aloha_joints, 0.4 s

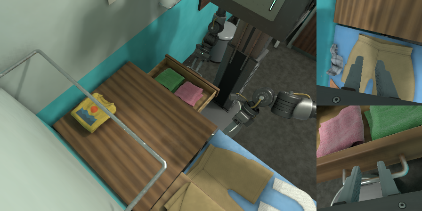R joints -45 -1 -7 74 1 21 2, 101 -196 724, 76 10 -64, 4 -99 -11, 28. L joints 30 52 -71 127 -16 -67 5, 447 228 999, 64 -12 -76, -76 -2 -64, 22. Torso joints 945. Base. Camera 881 259 1882, -32 -33 -89, -70 71 -2
[0.521, 0.900, -1.240, 2.221, -0.272, -1.177, 0.084, 0.20, -0.793, -0.018, -0.114, 1.294, 0.016, 0.369, 0.038, 0.26, 0.945, 0.000, 0.000, 0.000]

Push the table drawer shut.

[0.521, 0.900, -1.240, 2.221, -0.273, -1.177, 0.085, 0.20, -0.770, -0.028, -0.111, 1.285, 0.025, 0.357, 0.033, 0.26, 0.945, 0.000, 0.000, 0.000]
